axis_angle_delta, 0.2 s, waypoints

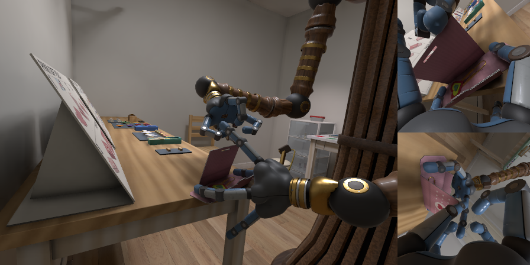R 528 -81 116, -5 84 -55, 13 55 83, 14, tips 0 1 178, 35 0 132, 0 35 132, -34 0 132. L 582 -75 11, 44 -88 -18, -89 -45 0, 156, tips 0 88 179, 146 0 157, 0 -88 179, -146 0 158. Camera 841 352 211, -39 -91 -15, -92 38 7

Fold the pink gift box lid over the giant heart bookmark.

right position: 0.0 0.0 -0.1; rotation: -1.00 0.10 0.01 0.3; gripper: 1.5; thumb: 0.0 -0.1 0.1; index: 0.0 0.0 0.0; middle: 0.0 0.0 0.0; ring: 0.0 0.0 0.0
left position: 0.0 0.1 -0.4; rotation: 0.93 0.19 0.33 0.5; gripper: 15.9; thumb: 0.0 0.0 0.0; index: 0.0 0.0 0.0; middle: -0.7 -0.2 -0.1; ring: 0.0 0.0 0.0
